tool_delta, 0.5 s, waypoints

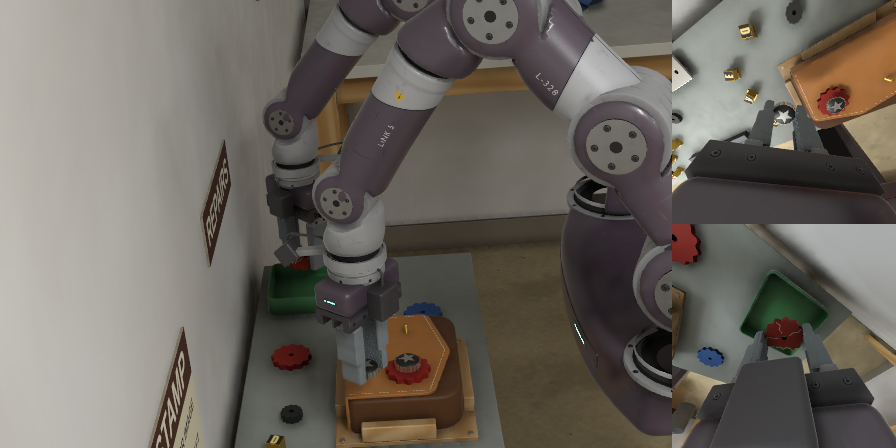R -116 786 1469, -1 100 0, -68 0 73, 52. L -31 731 1084, 0 100 0, 64 0 77, 29. Base. Camera 857, -4 45 89, 100 9 0

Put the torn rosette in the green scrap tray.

R506498545500500499494 L500500500500500500490 B500500500
